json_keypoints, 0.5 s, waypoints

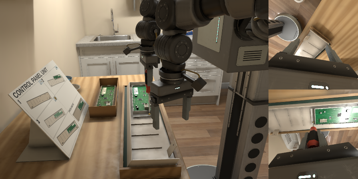R 406 61 207, -1 0 -100, 6 -100 0, 28. L 401 363 200, -2 1 -100, 95 31 -1, 91. Base. Camera 567 871 516, -11 -92 -38, -99 13 -3
{"right": {"points": [407.7, 61.5, 327.0, 404.9, 85.2, 206.9, 407.9, 37.1, 207.1]}, "left": {"points": [402.9, 362.4, 319.7, 453.7, 379.9, 199.0, 348.4, 346.2, 200.5]}, "base": [0.0, 0.0, 0.000]}

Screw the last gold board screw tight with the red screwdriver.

{"right": {"points": [408.1, 62.1, 327.6, 397.8, 66.6, 207.7, 416.1, 58.6, 207.5]}, "left": {"points": [403.0, 362.2, 319.7, 453.8, 379.7, 199.0, 348.5, 346.0, 200.5]}}
